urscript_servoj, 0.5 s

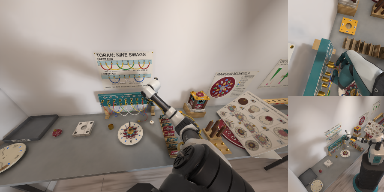R joints 20 50 95 38 -100 149, 485 -542 206, 69 15 -71, -54 -54 -64, 6, tips 17 32 106, 18 62 107, 7 45 65, -10 42 57, -22 41 52. Torso joints 417. Base. Head -45 35. Camera 56 -68 717, 58 -58 -58, -71 -71 0
servoj([0.3469, 0.8643, 1.6532, 0.6587, -1.7387, 2.6038])
rq_move(239)
set_thumb([0.017, 0.032, 0.106])
set_index([0.018, 0.062, 0.107])
set_middle([0.007, 0.045, 0.065])
set_ring([-0.010, 0.042, 0.057])
set_little([-0.022, 0.041, 0.052])
set_torso([0.417])
set_base([0.000, 0.000, 0.0000])
set_head([-0.7843, 0.6101])

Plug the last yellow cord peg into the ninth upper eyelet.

servoj([0.3217, 0.8763, 1.6804, 0.6756, -1.7353, 2.6266])
rq_move(241)
set_middle([0.007, 0.043, 0.074])
set_ring([-0.010, 0.041, 0.063])
set_little([-0.021, 0.040, 0.058])
